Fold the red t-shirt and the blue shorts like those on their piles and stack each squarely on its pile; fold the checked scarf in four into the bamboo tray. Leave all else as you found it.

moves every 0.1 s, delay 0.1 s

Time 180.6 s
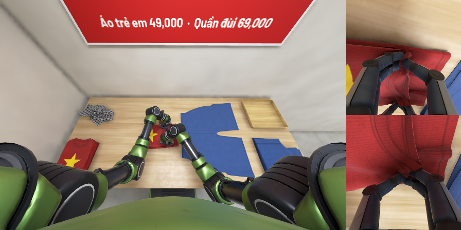C558 R488714316500600500599500515000t500496640i512508644m488503643e551656245 L483714353500600500599500514000t500504640i512493643m488491644e449653265 E500557

R497500499t500518490m500487494 L496501498m500519491
hold
R498499499t500518489i500480490m500487493
R499499499t500519489i500479490
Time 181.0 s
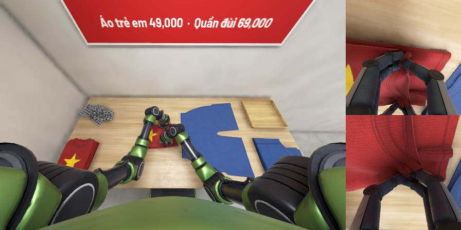C558 R487714316500600500599500515000t500497640i512508644m488500642e551656245 L482714352500600500599500514000t500504640i512493643m488492644e449653265 E500557

Rm500486492 Li500517492
hold
Rt500519488i500478489
Lt500481489
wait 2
R499498499 L499498499
R498495499 L497495499
R496490498 L495491499
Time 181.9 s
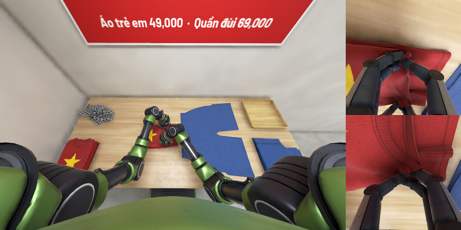C558 R487714316500600500599500515000t500497640i512508645m488500643e551656245 L481714352500600500599500514000t500504640i512493644m488492644e449653265 E500557

R494486498 L494487498
R492482497 L493483498i500517491
R491480497 L492480498
R491480497 L491480499
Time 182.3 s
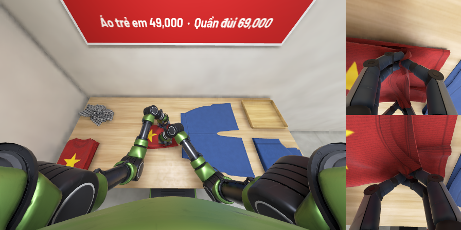C558 R486710315500600500599500515000t500497640i512508645m488500643e551656246 L480710352500600500599500514000t500504640i512493644m488492644e449653264 E500557

R492481497 L492481499m500520490
R494485497499500500500 L493485499
R495488498 L495488498
hold
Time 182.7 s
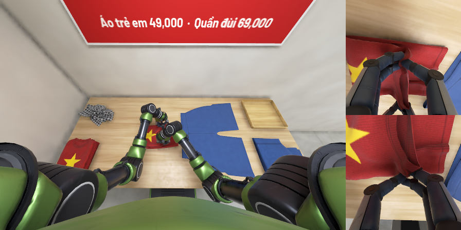C558 R483704314500600500599500515000t500497640i512508645m488500643e550656247 L477705352500600500599500515000t500504640i512493644m488492644e448653264 E500557

L499496499
hold
hold
hold
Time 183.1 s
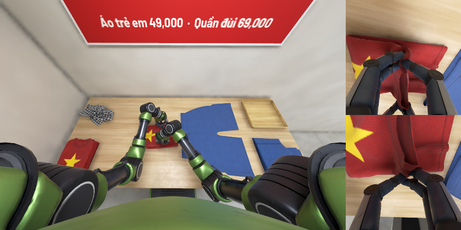C558 R482703314500600500599500515000t500497640i512508645m488500643e549656247 L476703352500600500599500514000t500504640i512493644m488492644e448653263 E500557

hold
hold
R501499499
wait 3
R498496499501500501500 L498496499
R495492498501500502500 L495491498501500500500
R491486497501500505500 L490485498
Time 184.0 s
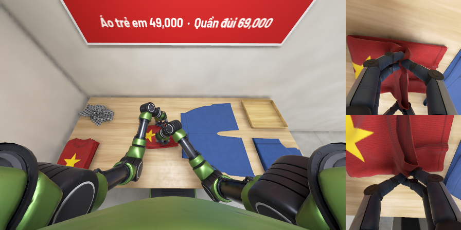C558 R482702314500600500599500515000t500497640i512508645m488500643e549656247 L476703352500600500599500514000t500504640i512493644m488492644e448653264 E500557

R488481496501500507500 L486480497502500500500
R484476495502500509500 L483475496503500500500
R481472495502499510500 L481472496503500500500
R480471495502499510500 L479470496503500501500
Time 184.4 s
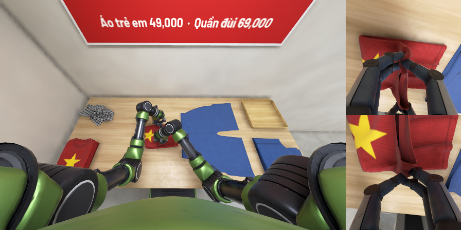C558 R478696313492600501599508515000t500497640i512508645m488500643e549656247 L472696351500600503599499514000t500504640i512493644m488492644e447653262 E500557

R479469495502499511500 L478469496503499501500
R479469495503500510500 L478468496504499501500
R478468495503500510500 L477468496504500501500
R477466495503499509500 L476466495504500502500
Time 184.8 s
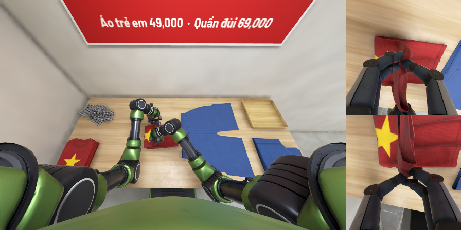C558 R471687312481598504597518516000t500497640i512508645m488500643e549656247 L465687350500600507599499515000t500504640i512493644m488492644e445654261 E500557

R475464494503499509500 L474464495504500502500
R474464495504499509500 L474463495504500503500
R475464495504499508500 L474464495504500503500
R478468495504499508500 L477468495504500503500
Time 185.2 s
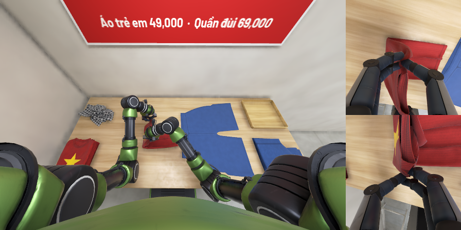C558 R463676311472596507595527517000t500497640i512508645m488500643e548656248 L457675349497599511599501515000t500504640i512493644m488492644e444654261 E500557

R482474496504499508500 L481474496504499503500
R490483497502499508500 L489483497503499504500
R497492498500499508500 L497492498501499507500
R506503500498499508500 L507502500498499509500
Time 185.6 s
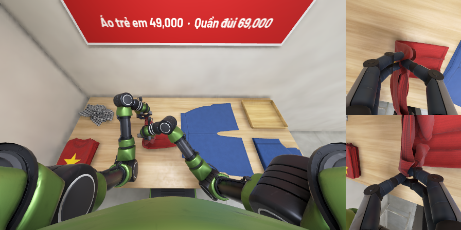C558 R457668310464593510592534519000t500497640i512508645m488500643e546656249 L451668348494599515599504516000t500504640i512493644m488492644e443654261 E500557

R514511501497499508500 L514511501497499511500
R521519502496499508500 L521518502496498512500
R525523503495499508500 L526523503495498513500
R528527503495499507500 L529526503495498513500
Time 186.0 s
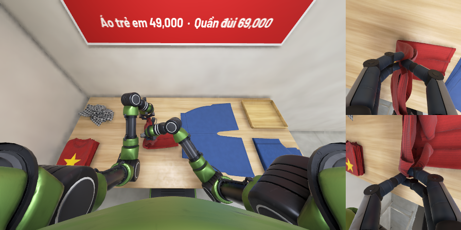C558 R461671311456589506588543519000t500497640i512508645m488500643e550656246 L455671349482598512597516517000t500504640i512493644m488492645e445653262 E500557

R529528504495499507500 L531527503495498513500
R529528504495499507500 L530527503496499513500
R529527503495500507500 L529526503495499513500
R528527503495500507500 L528527503495499512500
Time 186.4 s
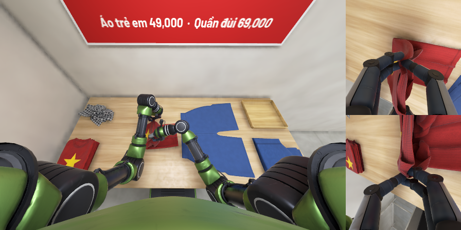C558 R469680312449586500585551517000t500497640i512508645m488500643e554657241 L464680350468594505593531517000t500504640i512493644m488492645e449653265 E500557

R528528503495500506500 L529527503494499512500
R528529504496500506500 L529528504494499512500
R529529504496499506500 L529528503494500512500t500481489
R529528504495499506500 L530528504494500512500
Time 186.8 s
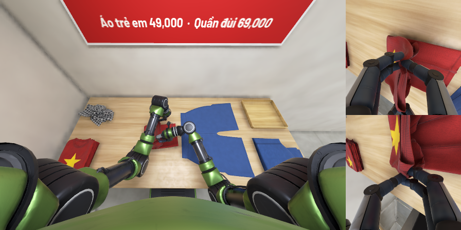C558 R478689313442582496581558514000t500497640i512508645m488500643e555657238 L472689351455589498588545516000t500504640i512493644m488492645e454651269 E500557

R529528503495500506500 L530528503494500511500
R528527503496500506500 L529527503495500511500
R528527503497500507500 L529527503497500511500
R528526503498500506500 L529526503498500511500
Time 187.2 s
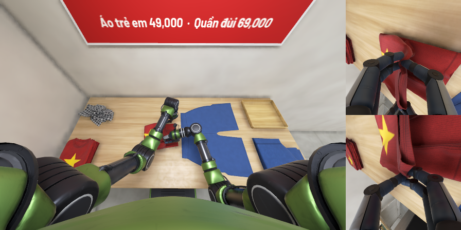C558 R487698315437577491576564512000t500497640i512508645m488500643e555657238 L481698353444582492581557512000t500504640i512493644m488491645e461647276 E500557

R528526503499500506500 L528525503499500511500
R526523503500500505500 L526523502499500511500
R523521502500500505500 L523520502499500510500
R518516501499500504500 L518516501499500507500
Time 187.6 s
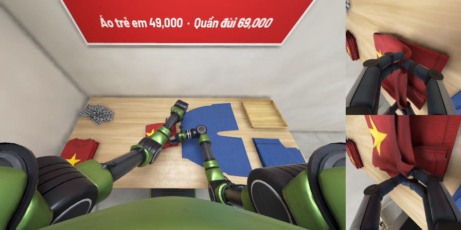C558 R496706316431572491571569511000t500497640i512508645m488500643e555657240 L490706354433574490573567511000t500503640i512493644m488491645e470641283 E500557

R513512501499500503500 L513511501500500505500i500518491
R507507500 L508507499
hold
R501501499
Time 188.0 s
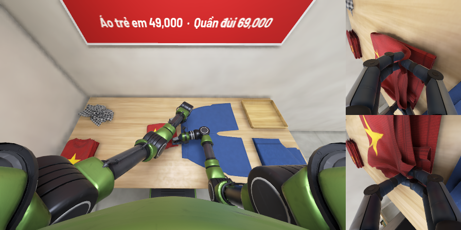C558 R500710316429569490569572510000t500497640i512508645m488500643e554657242 L494710354429570489569572511000t500503640i512493644m488491645e476635288 E500557

hold
L499499500500500500500
hold
hold
L500499499
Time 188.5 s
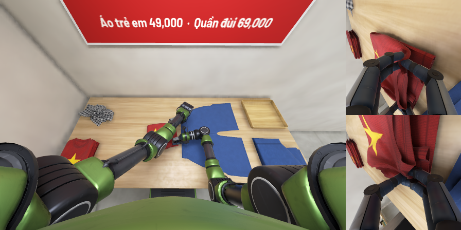C558 R500710316429569490569572510000t500497640i512508645m488500643e554657242 L494710355429570489569572511000t500504640i512493644m488491645e477635288 E500557

R499499499
hold
hold
R498499499 L499499499
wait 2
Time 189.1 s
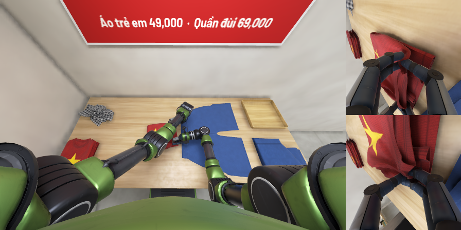C558 R500710316429570490569572510000t500497640i512508645m488500643e554657242 L494710355429570489569572511000t500504640i512493644m488491645e477635288 E500557

hold
R502502499500499501500 L501501499500501501500
R504504500500499502500 L504504500500501502500i500517491
R506505501t500511493i500486493m500494496 L506505500t500489494i500511494m500513493
R507505501t500496501i500500499m500507501 L506505500t500504502i500499500m500501499
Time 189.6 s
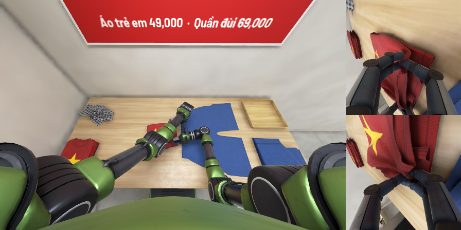C558 R500711316428569489568573510000t500497640i512508645m488500643e555657243 L495710355428569490568572510000t500503640i512493644m488491645e477634289 E500557

Rt500485505i500510502m500517504 L505503500t500515505i500490502m500491501
Rt500483505i500512502m500517504 L502501499t500517506i500488503m500490502
R501499499t500483505i500512502 L500498498t500516504i500489502m500489502
R500497499t500493502i500506501 L500497499t500506501i500495501m500495501
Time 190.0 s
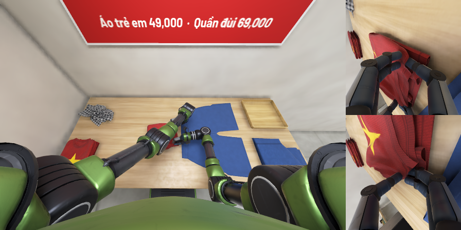C558 R502712317428568489567573510010t500486644i512514646m488512645e554657244 L496712355427568490567573510011t500514644i512486646m488486646e479632291 E500557

R500497499t500499500 L500496499
R501497499m500503500 L501496499t500501500
R503497500m500502500 L502496499
R505496500500500499500m500501500 L505496499
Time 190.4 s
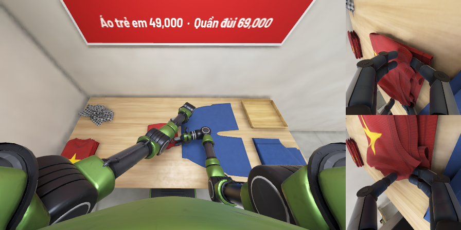C558 R502711317428568489567573510022t500480646i512519647m488518647e555657244 L497711355428568490568573510022t500520645i512481647m488481647e480632291 E500557

R508495500501500496500i500499500 L508495500500500496500t500499500
R511493501501500492500i500499500 L511493501501500492500t500499500
R513489501502500488500 L513489501502500487500
R514484501502500484500 L514485501502500484500
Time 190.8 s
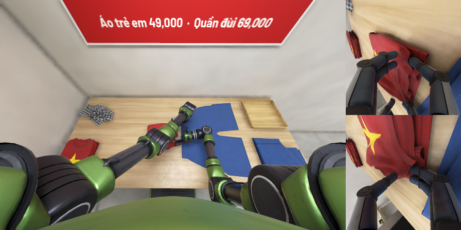C558 R504710317430571490570571511022t500480645i512519647m488519647e554657243 L499710355430571490570571510022t500520645i512481647m488481647e479632290 E500557

R512478500503500481500 L511478501502500482500
R509473500503500480500 L508473501503500480500
R504469500503500480500 L504469500503500480500
R501469499503501481500 L500469499503500481500
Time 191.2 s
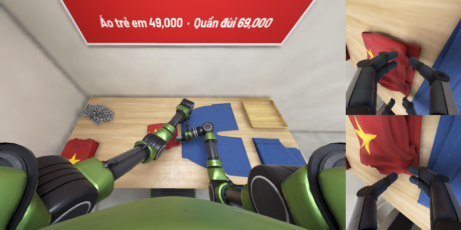C558 R509704318445583492582556513022t500480645i512518647m488519647e554657239 L504704356444583492582556512021t500520645i512481647m488481647e474638286 E500557

R499476499502501487500 L499477499502500487500
hold
R499494500500500497500 L499494499500500497500
R500498500
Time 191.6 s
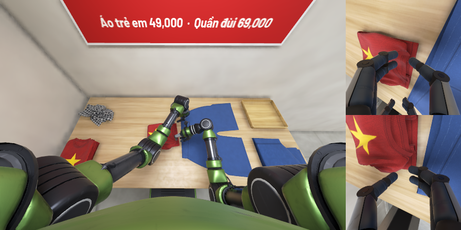C558 R510697318459591494590541514022t500480645i512518647m488519647e555657238 L504697356459591495590541513021t500520645i512481647m488481647e469642282 E500557

hold
hold
hold
hold
hold
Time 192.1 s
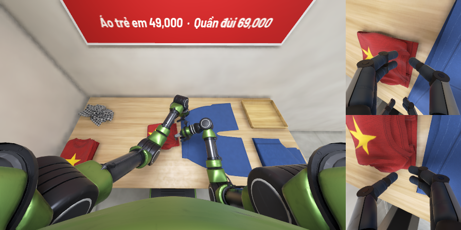C558 R510696318460591494590540514022t500480645i512518647m488519647e555657238 L504696356460591494590541513021t500520645i512481647m488481647e469642281 E500557

hold
L499499499
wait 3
R501501501503499499500t500491500i500509500m500508500 L498499497t500509500i500491500m500492500
R503502504506498498500t500484500i500516500m500515500 L497498496500501499500t500517500i500483500m500483500
R506503508510497496500 L495497494500502497500t500525500i500476500m500476500
R509504511514495494500t500491500m500510500 L493496493500503496500t500527500i500473500m500472500
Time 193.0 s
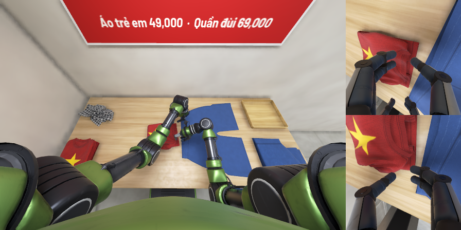C558 R510697319461592496591540515034t500473645i512524647m488525647e555657238 L504696356460591494591540513034t500526645i512475647m488475647e468643281 E500557

R512504514518494493500 L491496491500504495500t500528500i500471500m500471500
R515504517520492491500 L489496490500504495500t500528500i500472500m500475500
R516503518522491490500 L488496488500505495500t500521500i500479500m500475499
R517501518522490490500 L488497488500505494500t500513500i500485499
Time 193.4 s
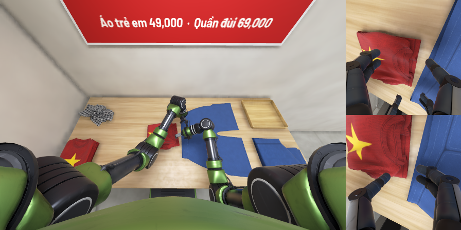C558 R514698323467594510592530527052t500465645i512534647m488534647e555657237 L502695354464593496593536509100t500559646i512442648m488442647e465645278 E500557

R516500518522490490500 L489497488499505494500t500508499i500491499
R516498518522489489500 L488497489499505494500
R516497517521489489500 L488498489499505494500
R516496516521488488500 L488498489500505494500t500501500
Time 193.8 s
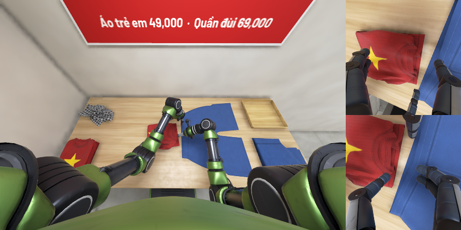C558 R520699330474592529590512542053t500465645i512534647m488534647e555657236 L498694350470595498595530504126t500574645i512426647m488426646e461648273 E500557

R516495515520487488500 L488498489500504494500
R515494515520487487500 L488498489500505494500
R515493514519486487500 L488499489500505494500
R514492513518486487500 L488499490500505495500
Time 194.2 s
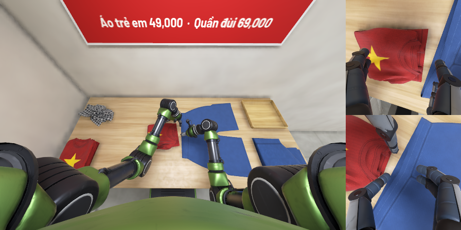C558 R525697336480586547583490555053t500465645i512534647m488534647e555656234 L495694347477597499597523499126t500575645i512425646m488426646e457650269 E500557

R513491511518486487500 L488500489499505495500
R512491510517485487500 L488500489499505495500
R512490509517485486500 L487500490499506495500
R512490509516484486500 L487501489499506496500
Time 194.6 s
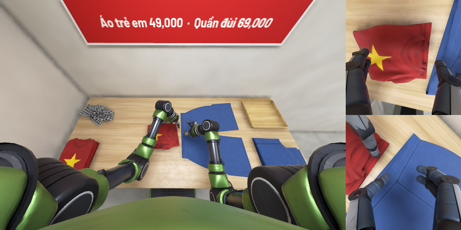C558 R529695341483578560571467563053t500465645i512534647m488534647e555656233 L491694344482598500598517493126t500575645i512425646m488426646e454652265 E500557

R511490507515484485500 L487501490500506496500
R511490506514484485500 L488502490500506496500
R510489505514483485500 L488503490499506496500
R510490504513483485500 L487503490499507496500
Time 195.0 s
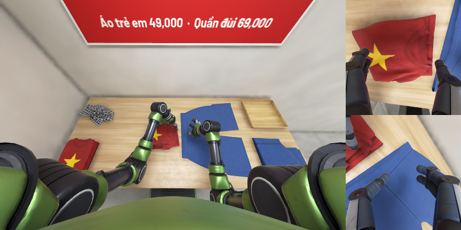C558 R533692344482569570552446566053t500465645i512534647m488534647e555656231 L487695341487599500598513487126t500575645i512425646m488426646e452653262 E500557

R509490503512483484500 L487504490499507496500
R509491502512483484500 L487505490500507496500
R509491501511482484500 L487505490500506496500
R509491499510482483500 L487506490500506496500
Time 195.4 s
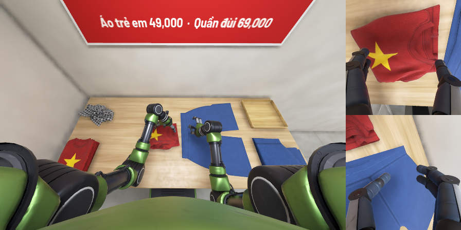C558 R536688346479562576529430565053t500465645i512534647m488534647e555656230 L484696338492600500597508479126t500575645i512425646m488426646e450654259 E500557

R508492498509482483500 L487506490499506496500
R508492497508482483500 L488507491499507496500
R507494497507483484500 L488507492499506496500
R507495496506485485500 L489506492499506497500
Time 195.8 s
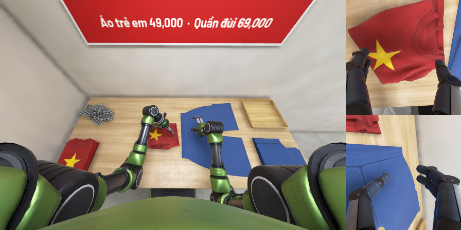C558 R539686346474558577502420560053t500465645i512534647m488534647e555656229 L480698335497600500596503472126t500575645i512425646m488426646e448655256 E500557

R506496496504488488500 L491505494500504498500
R504497496503491491500 L493503495500503498500
L496502496500502499500
R501499498501497497500
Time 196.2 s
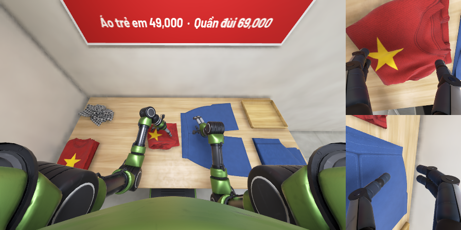C558 R541684345471557576482418555053t500465645i512534647m488534647e555656228 L477700333500600500594500467126t500575645i512425646m488426646e447655254 E500557

hold
hold
hold
hold
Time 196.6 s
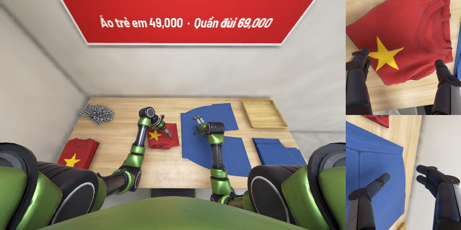C558 R541684344470558576479418553053t500465645i512534647m488534647e555656227 L476700333500600500594500466126t500575645i512425646m488426646e447655254 E500557

R498499495
R495500490 L500500500
R490501482 L500501500
R486502476501499500500 L500502500
R481504470 L499502499
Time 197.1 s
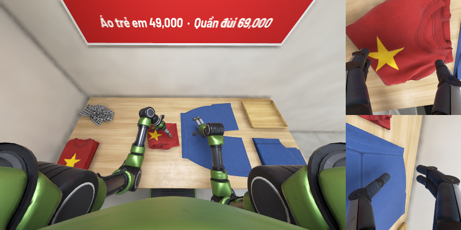C558 R540685342470558576479418553053t500465645i512534647m488534647e555655225 L476700333500600500594500466126t500575645i512425646m488426646e447655254 E500557

R478505466501499501500 L499503499
R475505465 L500504499
R474506465500498501500 L500504500
R472506466 L500504500
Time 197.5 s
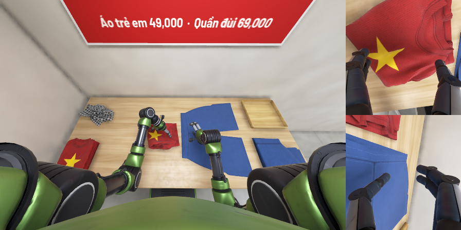C558 R534686332470557576479418553053t500465645i512534647m488534647e558653215 L476701333500600500594500466126t500575645i512425646m488426646e447655254 E500557

R472507467 L500504500
R471507469501498501500 L500505500
R470507470 L500505500
R469507472501498501500 L500505500
